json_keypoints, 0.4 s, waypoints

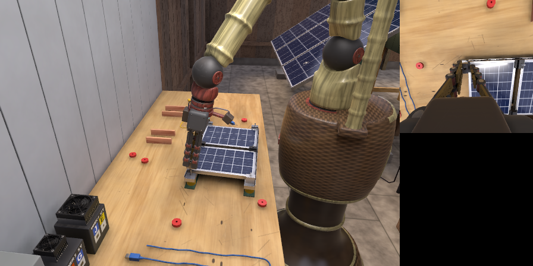R 424 437 97, 17 3 -99, 16 -99 0, 21. Base. Camera 136 1117 584, 32 -82 -47, -93 -36 -1
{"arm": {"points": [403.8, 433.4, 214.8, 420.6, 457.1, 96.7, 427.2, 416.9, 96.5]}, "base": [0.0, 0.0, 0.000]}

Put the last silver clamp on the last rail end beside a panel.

{"arm": {"points": [403.8, 434.3, 196.5, 421.7, 452.2, 78.2, 426.4, 423.3, 78.2]}, "base": [-0.1, -0.1, 0.000]}
